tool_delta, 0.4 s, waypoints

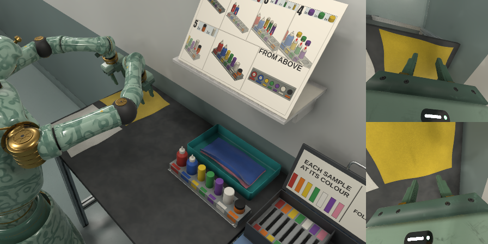R -164 870 1160, 17 97 17, 71 -24 66, 46. L -308 870 1316, 18 97 17, 71 -25 66, 46. Base. Camera 962, 0 66 75, 100 0 0

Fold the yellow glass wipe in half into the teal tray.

R499478573528500508500 L502491576527499507500 B500500500
